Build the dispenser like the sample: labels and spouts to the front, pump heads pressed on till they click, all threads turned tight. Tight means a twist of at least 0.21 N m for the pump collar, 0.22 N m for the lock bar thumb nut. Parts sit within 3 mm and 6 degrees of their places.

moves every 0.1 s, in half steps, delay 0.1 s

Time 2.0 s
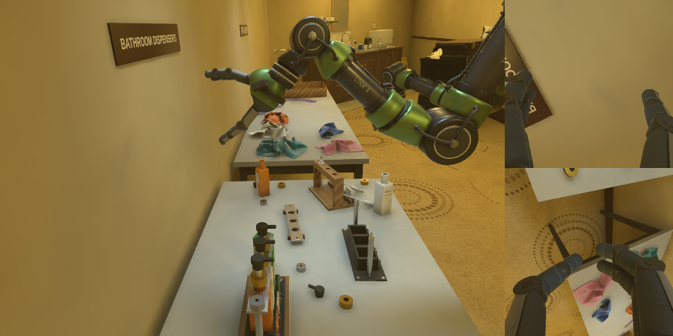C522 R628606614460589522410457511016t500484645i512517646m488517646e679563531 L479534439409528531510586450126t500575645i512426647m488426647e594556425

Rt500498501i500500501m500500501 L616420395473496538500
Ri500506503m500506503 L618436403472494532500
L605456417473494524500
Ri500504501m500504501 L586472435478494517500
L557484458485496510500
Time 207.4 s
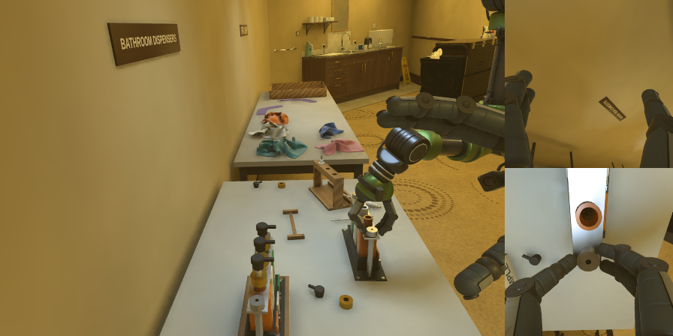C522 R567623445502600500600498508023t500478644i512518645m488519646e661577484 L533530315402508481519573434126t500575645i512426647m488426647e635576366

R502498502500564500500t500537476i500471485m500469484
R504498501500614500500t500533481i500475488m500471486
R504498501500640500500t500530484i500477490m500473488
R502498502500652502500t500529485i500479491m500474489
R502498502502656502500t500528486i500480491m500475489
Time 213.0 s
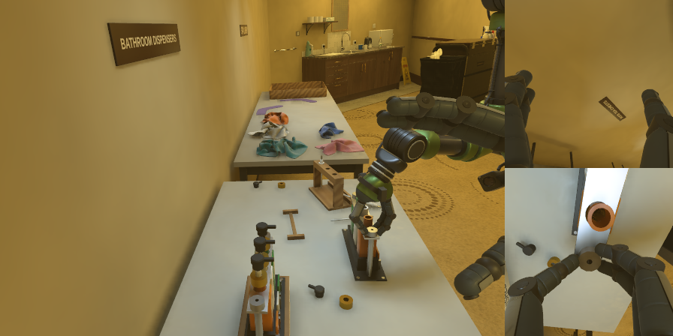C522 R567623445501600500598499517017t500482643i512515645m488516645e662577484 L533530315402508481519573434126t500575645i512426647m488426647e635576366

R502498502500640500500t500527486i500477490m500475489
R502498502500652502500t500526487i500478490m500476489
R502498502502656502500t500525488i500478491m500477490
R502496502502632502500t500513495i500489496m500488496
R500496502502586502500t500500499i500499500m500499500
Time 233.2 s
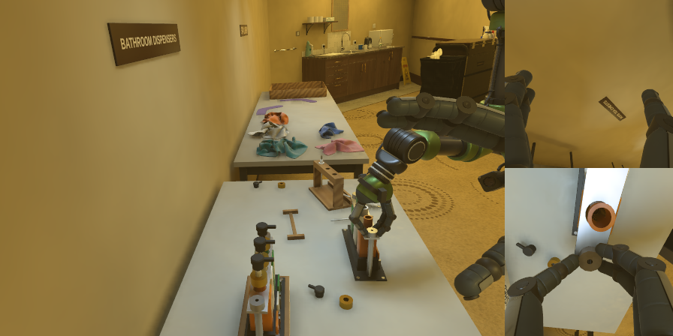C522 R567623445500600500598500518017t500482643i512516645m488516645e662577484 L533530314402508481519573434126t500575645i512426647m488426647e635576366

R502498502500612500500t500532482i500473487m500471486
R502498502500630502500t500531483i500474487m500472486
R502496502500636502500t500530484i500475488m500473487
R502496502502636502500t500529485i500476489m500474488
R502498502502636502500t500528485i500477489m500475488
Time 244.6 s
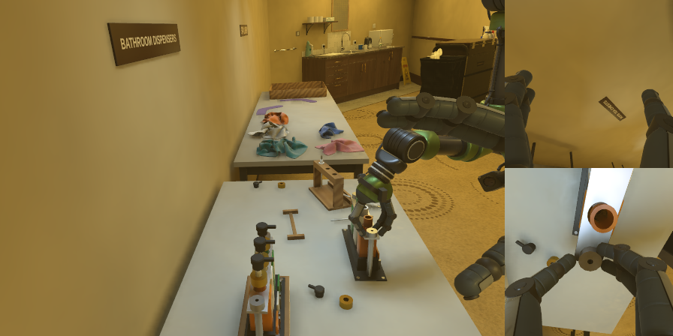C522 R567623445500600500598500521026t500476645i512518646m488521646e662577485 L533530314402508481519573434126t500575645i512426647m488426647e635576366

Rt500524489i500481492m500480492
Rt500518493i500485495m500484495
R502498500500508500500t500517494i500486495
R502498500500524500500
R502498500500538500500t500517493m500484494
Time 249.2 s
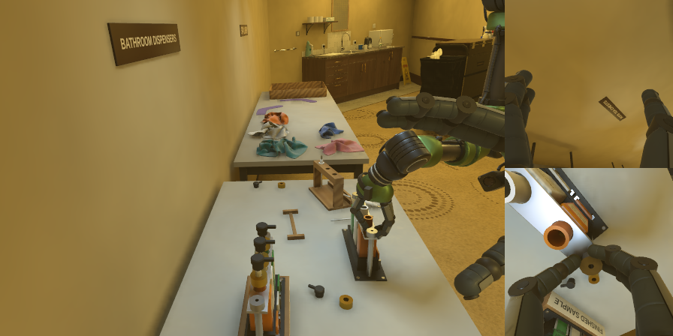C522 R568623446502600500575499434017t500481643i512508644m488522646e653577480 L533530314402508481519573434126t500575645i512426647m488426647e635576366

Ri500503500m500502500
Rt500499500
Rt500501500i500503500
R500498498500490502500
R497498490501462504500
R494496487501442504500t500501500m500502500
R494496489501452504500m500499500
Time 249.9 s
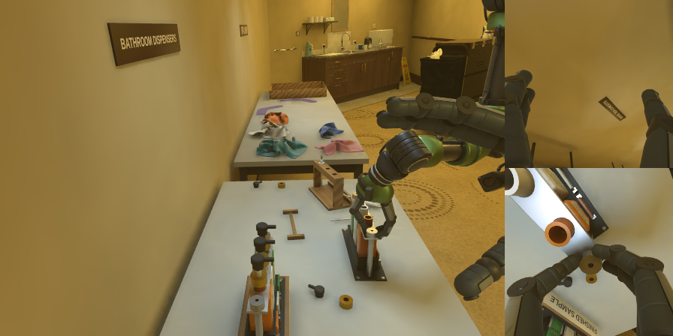C522 R568624446501600500581500442020t500481643i512513644m488524646e654577480 L533530314402508481519573434126t500575645i512426647m488426647e635576366

R495496493498472502500i500498500
Rt500503499m500498500
Ri500495499
Rt500504499i500494498
Rt500497502i500502501m500498500
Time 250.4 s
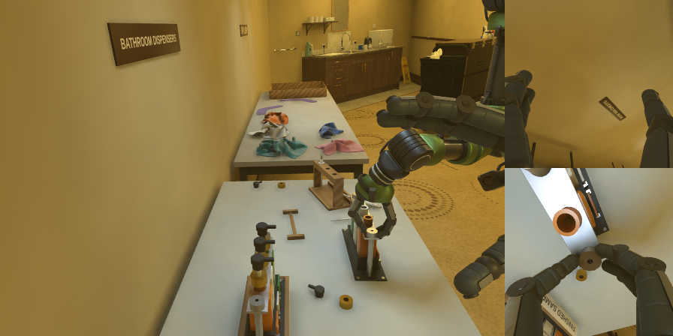C522 R567623445500600500590500457022t500480643i512516645m488523646e656577482 L533530315402508481519573434126t500575645i512426647m488426647e635576366

Rt500495502i500503501m500496500
hold
Rm500496501
Ri500501500m500496500
Rm500495500
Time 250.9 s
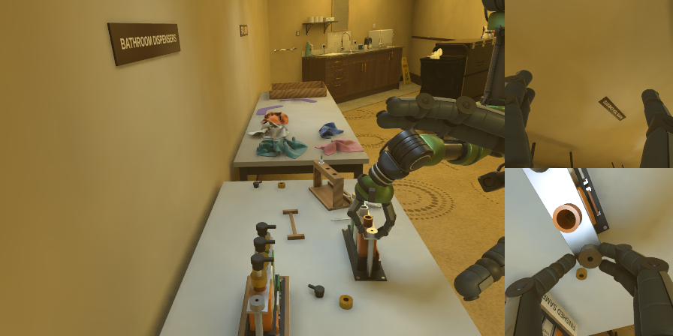C522 R567623444500600500590500457026t500475645i512520646m488518647e656577482 L533530314402508481519573434126t500575645i512426647m488426647e635576366

Rt500502499i500498499m500497499
Rt500515495i500489497m500489496
Rt500525489i500480492m500480491
Rt500526487i500477490m500477489
Rt500524488
R503498504500512502500t500524488i500477490m500478490
R503498504500526502500
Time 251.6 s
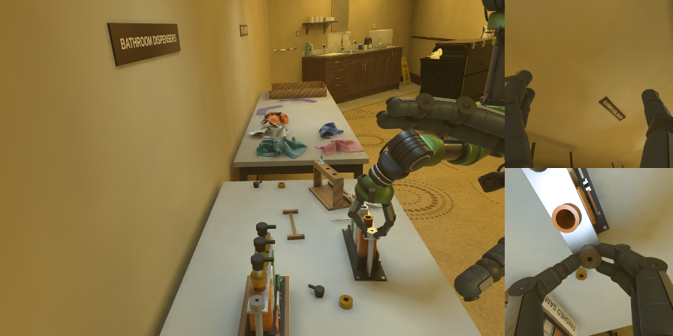C522 R567623444500600500590500457016t500482643i512518645m488514645e656577482 L533530314402508481519573434126t500575645i512426647m488426647e635576366

R503498504500536500500
R502498502500542500500
R502498502500544500500
R502498502500544500500
R502498502500538500500
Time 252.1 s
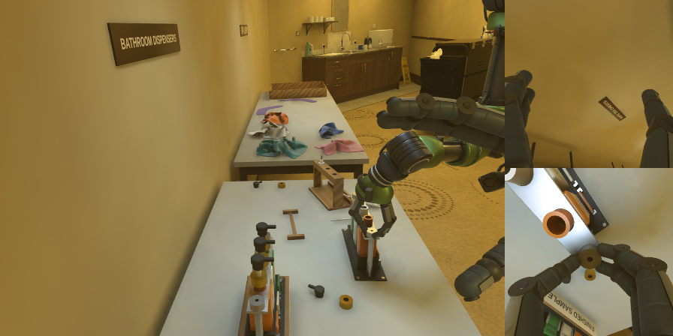C522 R567623444500600500578500438016t500482643i512517645m488514645e653577480 L533530314402508481519573434126t500575645i512426647m488426647e635576366

R504498501500530500500
R502498502500500500500
hold
hold
hold
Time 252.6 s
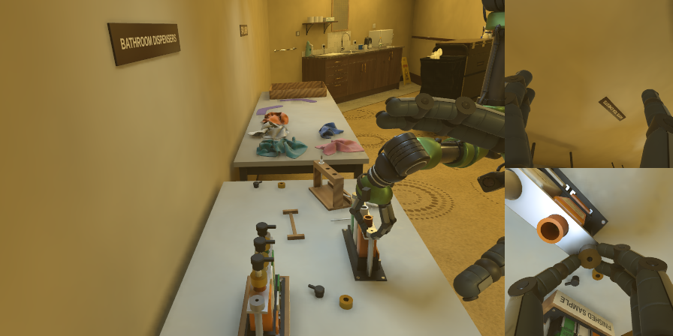C522 R566623444500600500570500429016t500482643i512517645m488514645e651577478 L533530314402508481519573434126t500575645i512426647m488426647e635576366

hold
Rt500523489m500480491
Rt500511496i500489497m500490497
Rt500499500i500500501m500500501
Rt500498500i500501500m500501500
R502500502t500498500i500502500m500502500
Rt500497500i500503499m500504499
Ri500503499
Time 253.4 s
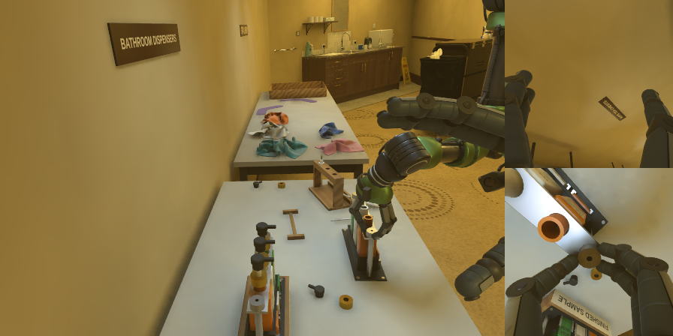C522 R567623444500600500571500429021t500479643i512520646m488516646e651577479 L533530314402508481519573434126t500575645i512426647m488426647e635576366

Rm500503500
Rt500501500
Rt500499501i500503501m500506501
Rt500496502i500502501m500503501
R502486502t500501502i500497501m500498501
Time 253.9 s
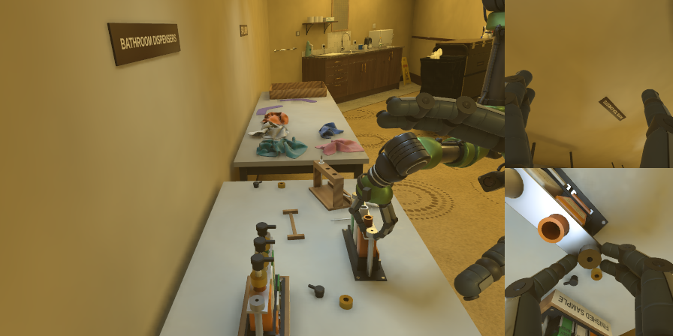C522 R567623445500600500571500429029t500477644i512524646m488521646e651577479 L533530314402508481519573434126t500575645i512426647m488426647e635576366

R503468504m500496500
R502450516500502500500t500504500i500496500
R501442534500506500500t500501500i500499500
R497442565500510500500t500509497i500493498m500492498
R495448596500512500500t500502500i500498500m500499500
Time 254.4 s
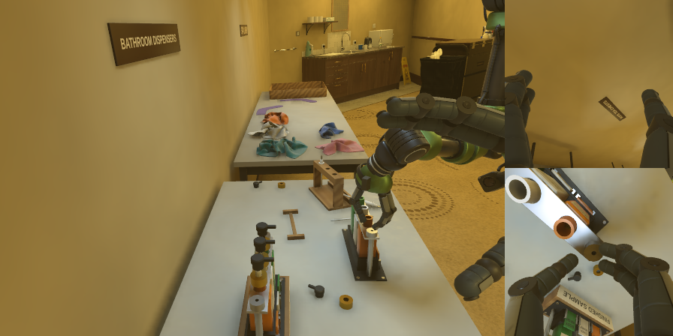C522 R566616447500600500570500428023t500479645i512520646m488518646e651577479 L533530314402508481519573434126t500575645i512426647m488426647e635576366

R493458624500516500500t500509497i500493498m500493498
R494466642500520500500t500497501i500502501m500502501
R493472650500524500500t500497502i500502501m500503501
R493476652502526500500t500496502
R491480655502528500500
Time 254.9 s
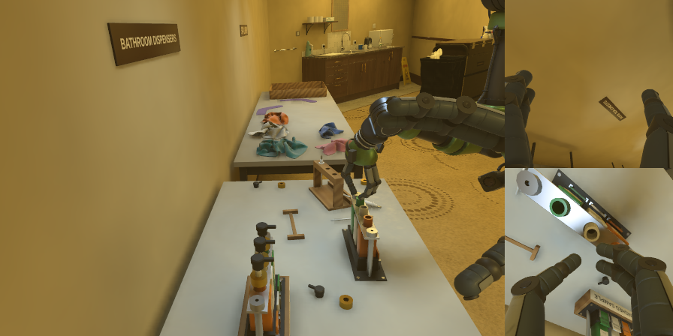C522 R565608473500600499560499420018t500481645i512518646m488516646e655577482 L533530314402508481519573434126t500575645i512426647m488426647e635576366

R491482655502530500500
R489484655502530502500
R489484655502532502500
R491486655502532502500
R491486655502534500500
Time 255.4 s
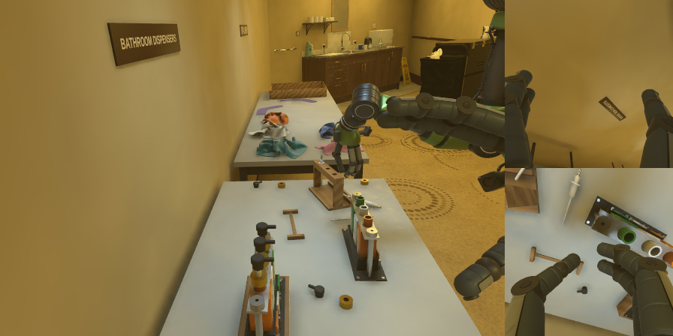C522 R563605505500600499541499409020t500481645i512518647m488517647e653577483 L533530314402508481519573434126t500575645i512426647m488426647e635576366

R491488655502532500500
R490490657502532500500
R490492657502532500500
R490494657502530500500
R491496655502528500500
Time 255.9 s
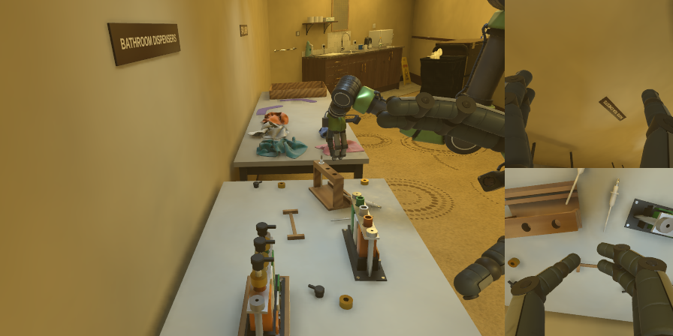C522 R562603537500600499520499402020t500481645i512518647m488517647e642576488 L533530315402508481519573434126t500575645i512426647m488426647e635576366

R491498655502526500500
R491502653502524500500
R491510651502522500500
R492522632502518502500
R493534606502514502500
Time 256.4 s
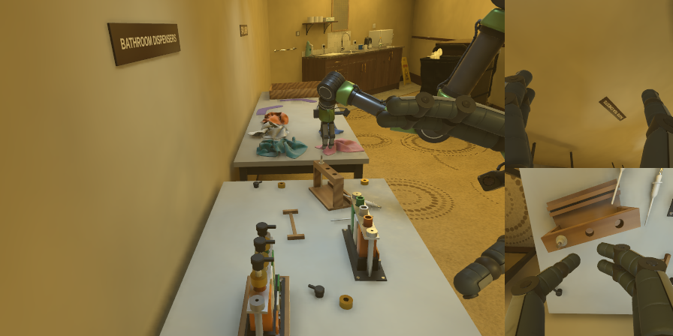C522 R561603568501600499502499400020t500481645i512518647m488517647e630571501 L533530315402508481519573434126t500575645i512426647m488426647e635576366

R496544569502510502500
R497550539
R500542516
R501526504
hold
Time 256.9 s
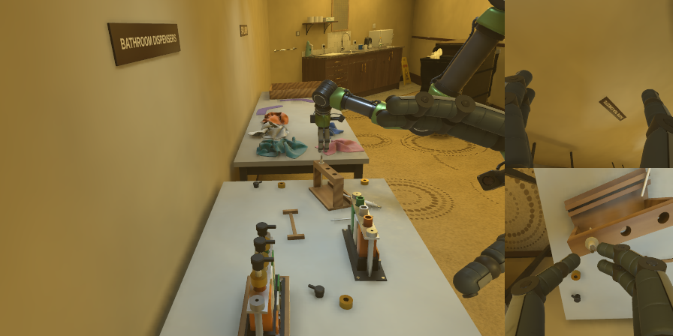C522 R560612580500600499497499400020t500481645i512518647m488517647e625568509 L533530315402508481519572434126t500575645i512426647m488426647e635576366

hold
hold
R502500500
R500512498
R499526496
R497538496
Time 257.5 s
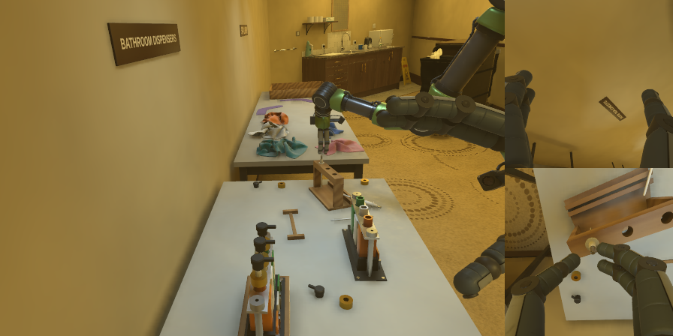C522 R560614580500600500497500400020t500481645i512518647m488517647e626568508 L533530315402508481519572434126t500575645i512426647m488426647e635576366

R497544496
R500542498
R502536498
R502524498500500500500
hold
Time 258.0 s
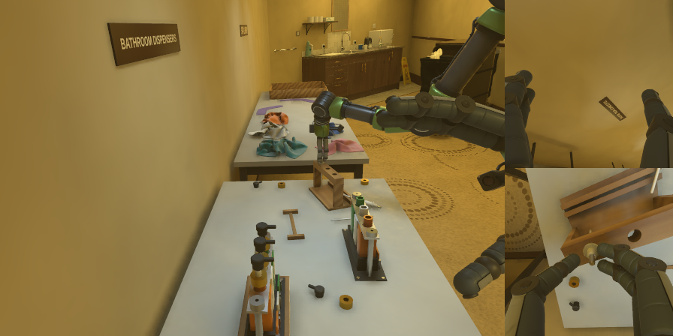C522 R559622580500600500497500400020t500481645i512518647m488517647e626568508 L533530315402508481519572434126t500575645i512426647m488426647e635576366

hold
Rt500504500i500496500m500496500
Rt500505500i500495500m500495500
Rt500505500i500495500m500495500
Rt500505500i500495500m500495500
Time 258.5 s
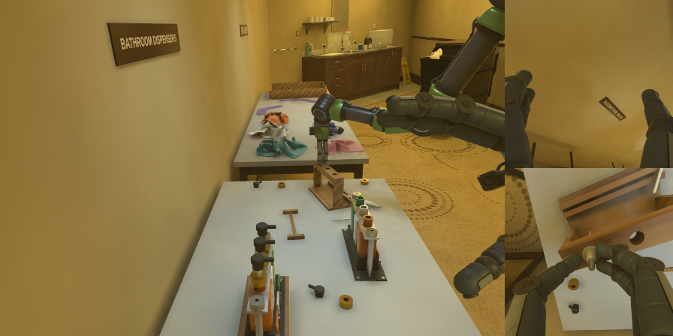C522 R559624580500600500497500400014t500484645i512516647m488515647e626568508 L533530315402508481519572434126t500575645i512426647m488426647e635576366

Rt500505500i500495500m500495500
Rt500505500i500495500m500495500
Rt500505500i500495500m500495500
Rt500501500i500499500m500499500
Rt500504498i500497498m500498498
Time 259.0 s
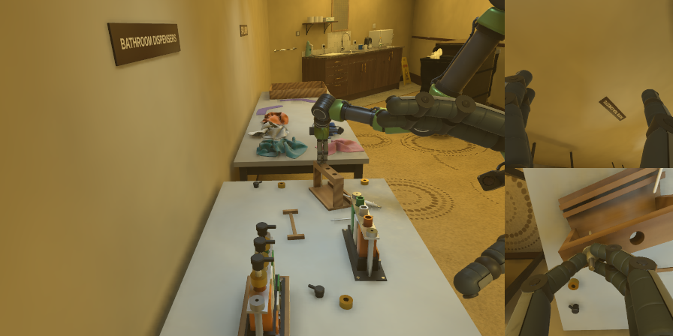C522 R559624580500600500497500400002t500490646i512510647m488508647e626568508 L533530315402508481519572434126t500575645i512426647m488426647e635576366

Rt500505497i500496498m500496498
hold
Rt500505498i500495499m500495499
hold
hold
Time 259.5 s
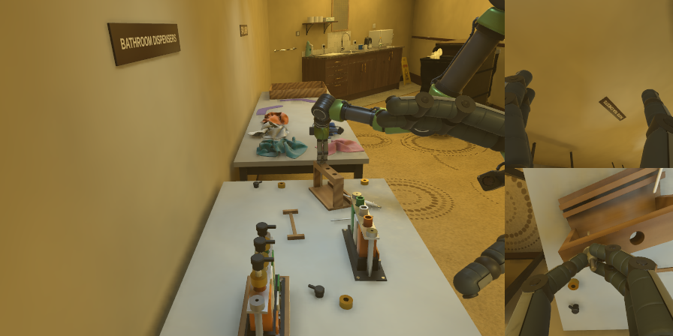C522 R559624580500600500497500400000t500491645i512509647m488508646e626568508 L533530315402508481519572434126t500575645i512426647m488426647e635576366

hold
R502484500
R502468500
R502452500
R502446500
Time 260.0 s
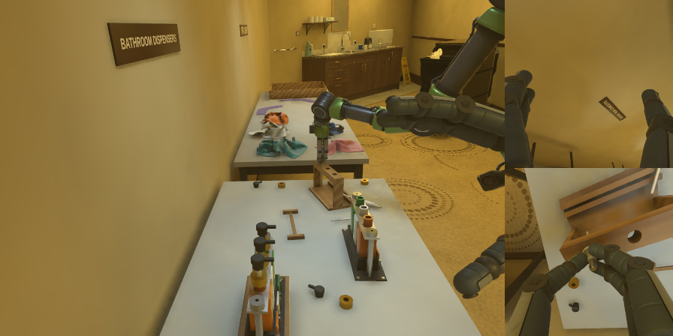C522 R559621580500600500497500400000t500491645i512508647m488507647e626568508 L533530315402508481519572434126t500575645i512426647m488426647e635576366

R502444500
R502444500
R502444500
R502446500
R502446500
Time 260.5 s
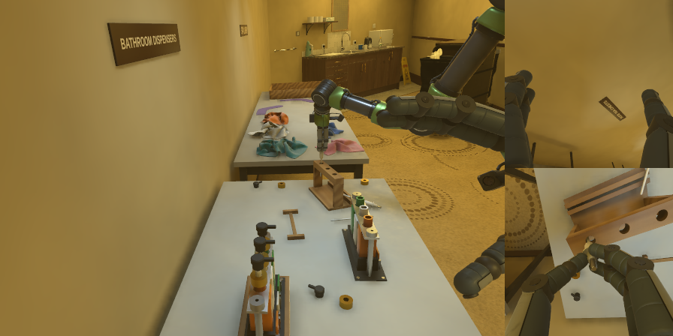C522 R559610580500600500497500400000t500491645i512508647m488507647e625567508 L533530315402508481519572434126t500575645i512426647m488426647e635576366

R502446500
R502444500
R502444500
R502442500
R502440498
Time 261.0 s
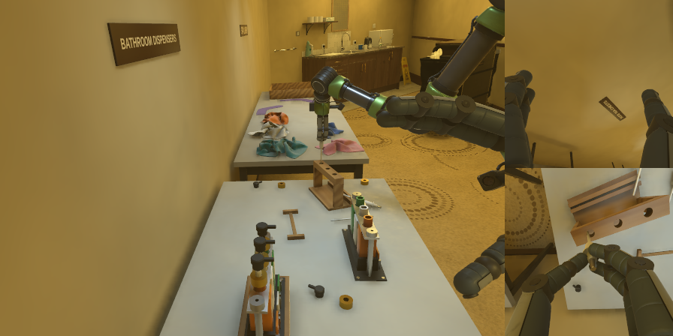C522 R559599580500600500497500400000t500491645i512508647m488507647e623566510 L533530315402508481519572434126t500575645i512426647m488426647e635576366

R503432490500496500500
R504428473500492500500
R508432440500486500500
R511440408500480500500
R513452375500472498500
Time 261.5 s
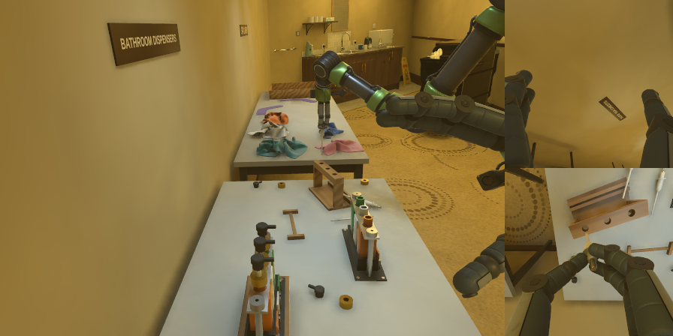C522 R559586574500600500502500400000t500491645i512508647m488507647e622566510 L533530315402508481519572434126t500575645i512426647m488426647e635576366

R514460357500464498500
R515468346498458500500
R516474342498454500500
R518478342498450500500
R518480342498448500500
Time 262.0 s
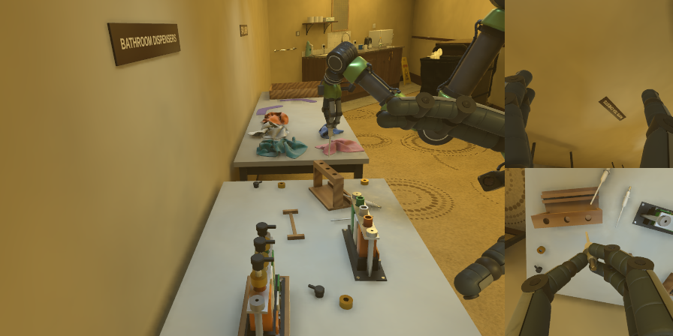C522 R561578545500600501528501404000t500491645i512508647m488507647e628571498 L533530315402508481519573434126t500575645i512426647m488426647e635576366

R518482342498446500500
R516484342498444500500
R516486340498444498500
R516488340498444498500
R516490340498446500500
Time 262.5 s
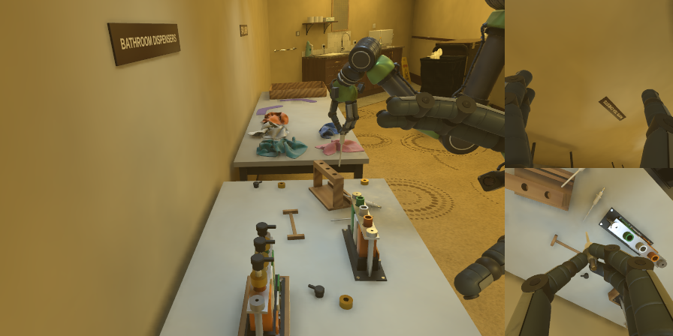C522 R563575512500600501562500422000t500491645i512508647m488507647e638575487 L533530315402508481519573434126t500575645i512426647m488426647e635576366

R516492340498448500500
R516494340498450500500
R516498342498454500500
R516504344498458500500
R516514352498464500500
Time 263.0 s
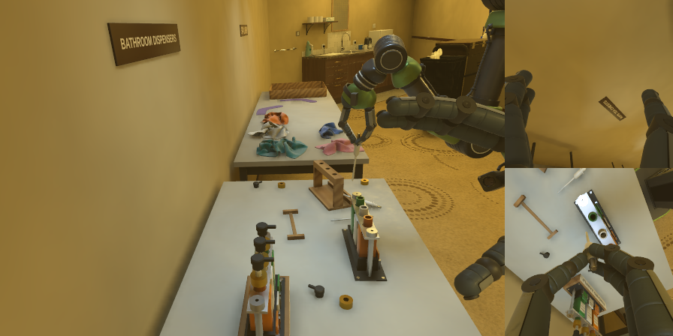C522 R566573480500600501585500448000t500491645i512508647m488507647e643576481 L533530314402508481519573434126t500575645i512426647m488426647e635576366

R513528375498472500500
R510540402498478500500
R507550438498486500500
R506552469
R505540489498496500500
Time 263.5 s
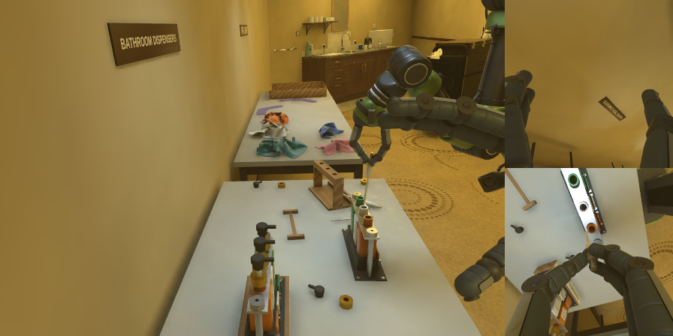C522 R567580458500600501593500464000t500491645i512508647m488507647e646576478 L533530314402508481519573434126t500575645i512426647m488426647e635576366

hold
hold
R502500500498500500500
hold
hold
hold
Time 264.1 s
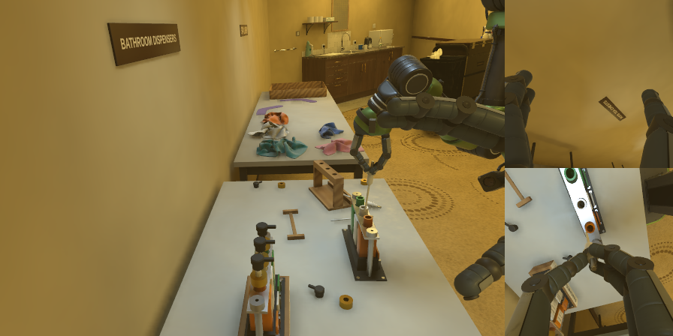C522 R567584457500600500594500465000t500491645i512508647m488507647e650577479 L533530314402508481519573434126t500575645i512426647m488426647e635576366

R501504504497500496500
R501510508497500490500
R501514508494500489500
R501518508494500487500
R501530506
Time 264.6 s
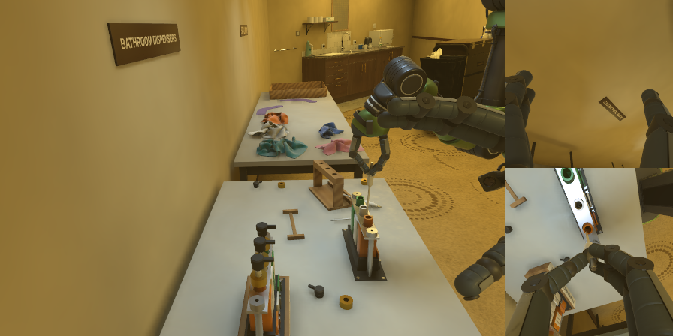C522 R567586458505600498593495465000t500491645i512508647m488507647e649577479 L533530314402508481519573434126t500575645i512426647m488426647e635576366

R503544504
R503560504
R502568502
R502574502
R502574502
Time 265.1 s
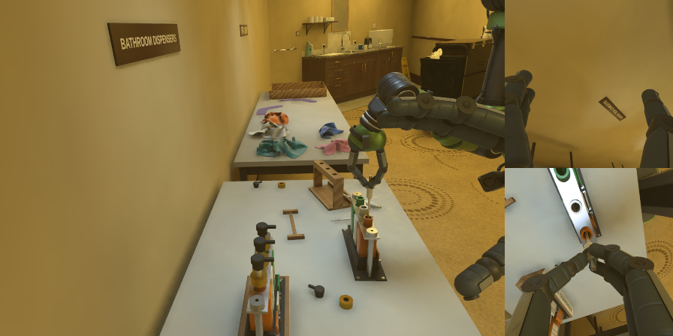C522 R567596458508600496593491465000t500491645i512508647m488507647e652577480 L533530314402508481519573434126t500575645i512426647m488426647e635576366

R502568500
R502558502
R502542500
R502528502
R504522501
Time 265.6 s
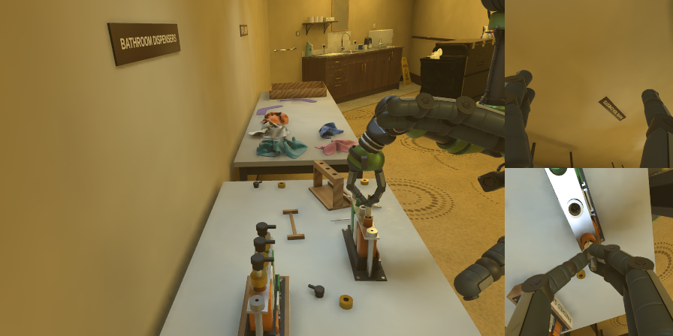C522 R567609458508600496593491465000t500491645i512508647m488507647e657577482 L533530314402508481519573434126t500575645i512426647m488426647e635576366

R504518501
R502518502
R502518500
R502518500
R502518500
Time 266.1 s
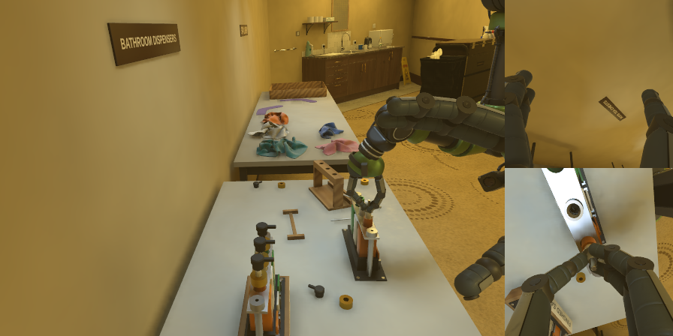C522 R567613458508600496593491465000t500491645i512508647m488507647e658577483 L533530314402508481519573434126t500575645i512426647m488426647e635576366

R502518502
R502516502
hold
hold
hold
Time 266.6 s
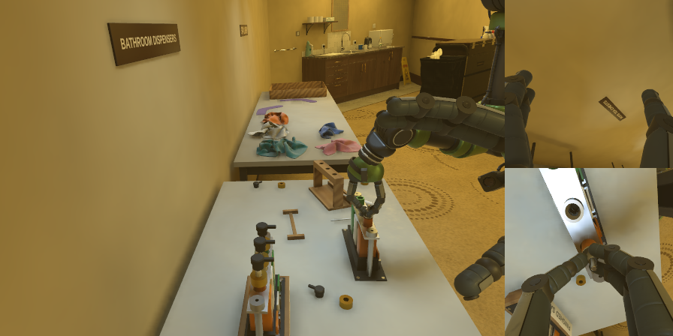C522 R567616458508600496593491465000t500491645i512508647m488507647e659577483 L533530314402508481519573434126t500575645i512426647m488426647e635576366

R502500502
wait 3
Ri500496498m500497498
Rt500501499i500500499m500500499
Rt500494500i500506500m500507500
Rt500490500i500510500m500511500
Rt500490501i500510500m500511501
